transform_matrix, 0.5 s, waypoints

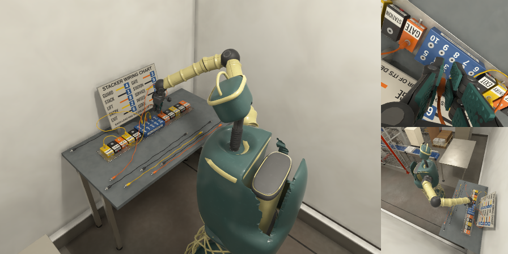R 825 -406 1050, 27 -6 -96, -15 98 -10, 14. Base. Camera -262 829 2212, 42 -65 -63, -83 -55 1
matrix: -0.950 -0.152 0.273 0.825 -0.174 0.983 -0.060 -0.406 -0.259 -0.104 -0.960 1.050; gripper: 0.014
base: 0.000 0.000 0.000

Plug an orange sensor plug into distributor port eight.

matrix: -0.919 0.154 0.364 0.854 0.136 0.988 -0.075 -0.388 -0.371 -0.020 -0.929 0.976; gripper: 0.000
